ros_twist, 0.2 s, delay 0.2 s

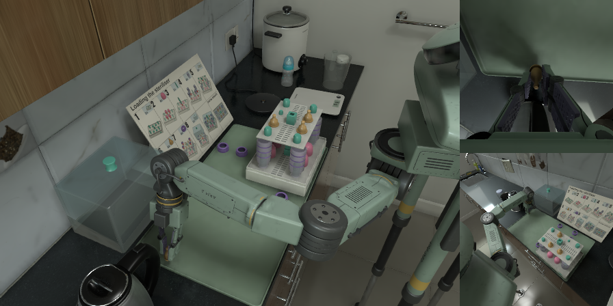R 771 277 911, 4 27 -96, -99 13 -1, 18. Base. Camera 461 786 1701, 20 -75 -64, -97 -24 -2

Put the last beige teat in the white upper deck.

twist: {linear: {x: -0.066, y: -0.148, z: 0.165}, angular: {x: 0.00, y: -0.02, z: -0.33}}
gripper: {position: 0.015}
cmd_vel: {linear: {x: 0.000, y: 0.000}, angular: {z: 0.00}}
